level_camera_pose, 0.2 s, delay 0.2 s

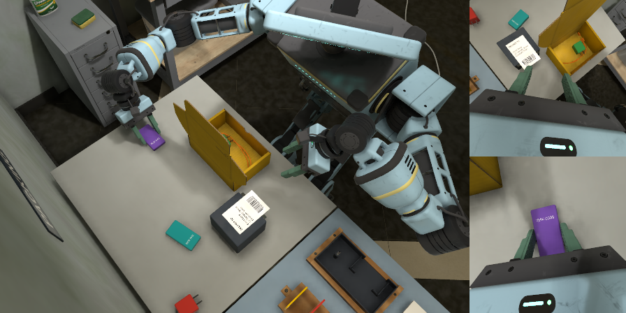R -282 1099 672, 34 86 -37, -73 0 -68, 50. L 133 884 460, -60 79 8, 13 0 99, 60. Base. Camera 1116, 0 88 47, 100 0 0
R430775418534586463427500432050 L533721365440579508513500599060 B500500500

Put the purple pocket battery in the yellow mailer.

R431768419534586463427500432039
